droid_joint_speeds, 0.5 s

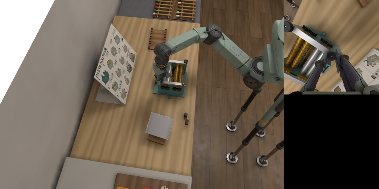R joints 35 113 -82 80 -69 101 -77, 771 84 145, 0 0 -100, 81 59 0, 23. Torso joints 548. Base. Camera 704 968 1387, 11 -52 -85, -99 -17 -2

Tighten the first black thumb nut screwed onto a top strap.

[0.02, 0.10, -0.10, 0.02, 0.11, -0.10, 2.18, 1.00, 0.001, 0.000, 0.000, 0.000]
